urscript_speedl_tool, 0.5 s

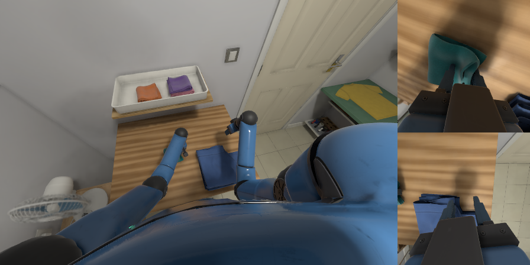R 198 687 459, -14 94 31, 91 0 42, 45. L -151 850 385, -24 97 -9, 92 25 32, 41. Base. Camera 1629, 0 84 55, 100 0 0

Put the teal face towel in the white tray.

speedl(in_tool([0.000, 0.000, 0.000, 0.00, 0.00, 0.00]), a=5) # right
rq_move(132) # right
speedl(in_tool([-0.001, -0.010, 0.003, 0.13, 0.01, 0.00]), a=5) # left
rq_move(173) # left
set_base([0.000, 0.000, 0.000])
